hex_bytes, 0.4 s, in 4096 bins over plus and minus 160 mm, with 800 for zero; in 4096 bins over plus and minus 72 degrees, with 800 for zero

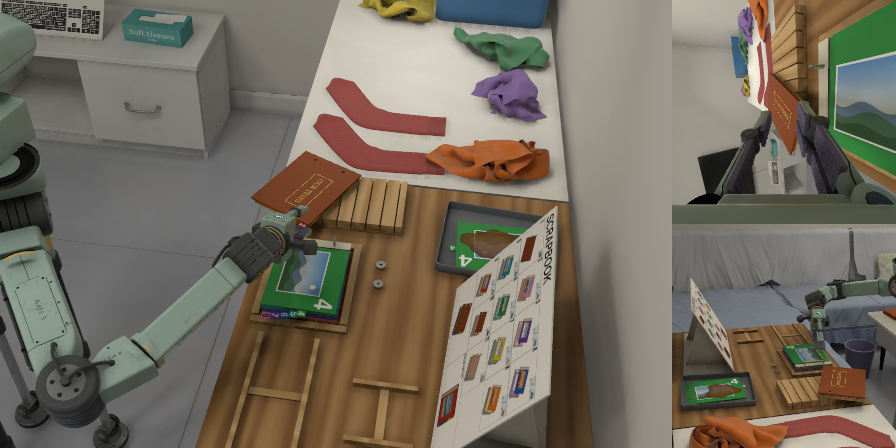R -59 1077 1182, 33 41 85, -13 91 -39, 32. Base. Camera 1191, 1 68 74, 100 -1 0

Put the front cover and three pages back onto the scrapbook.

7DA7F37E18E382B81DBB4800800800
